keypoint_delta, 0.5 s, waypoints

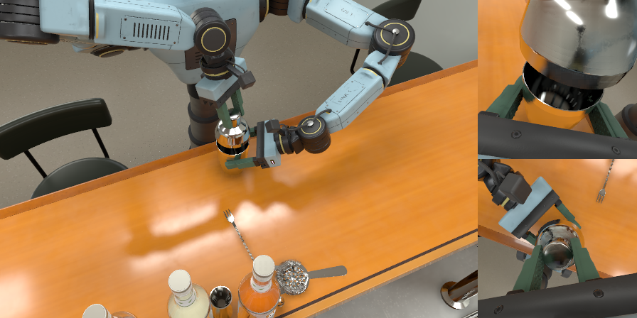R -7 639 562, 21 97 -14, -56 0 -83, 36. L -12 769 564, -93 37 4, 5 0 100, 76. Camera 1841, 1 82 57, 100 -1 0

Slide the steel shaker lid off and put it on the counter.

R460500450494500492506500508 L499500500500500489501500508
